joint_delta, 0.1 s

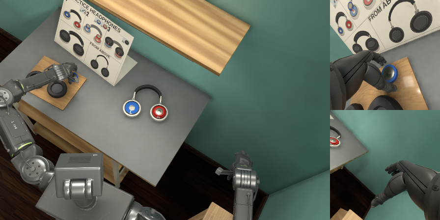R joints 35 114 -15 117 106 -65 20, 402 -414 1188, 0 0 -100, 100 0 0, 81, tips 13 -10 103, 18 89 104, 3 90 105, -11 90 102, -24 88 86. L joints 98 65 -123 86 62 -38 57, 580 432 893, 0 0 -100, -96 -27 0, 66, tips 13 0 105, 20 -78 105, 6 -79 106, -8 -34 55, -18 -33 50. Torso joints 728. Base. Camera -41 -186 2341, 42 8 -91, 41 -90 11

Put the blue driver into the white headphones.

R501500500500500500500500 L491497500496493507507501t500500500i500500500m499499500r500500500l500500500
